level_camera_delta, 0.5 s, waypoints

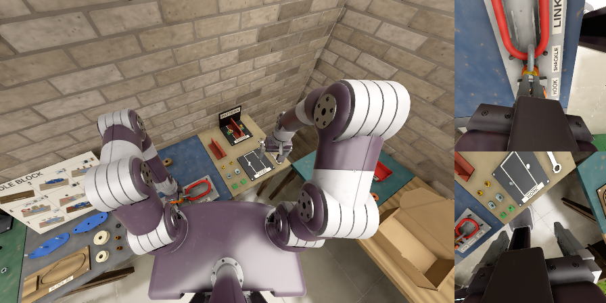R 202 595 349, 0 100 0, 100 0 2, 94. L -259 799 224, 0 100 -2, 20 -2 -98, 8. Base. Camera 882, 0 85 53, 100 0 0

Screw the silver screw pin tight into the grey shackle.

R500500500 L500501501501616498498 B500500500
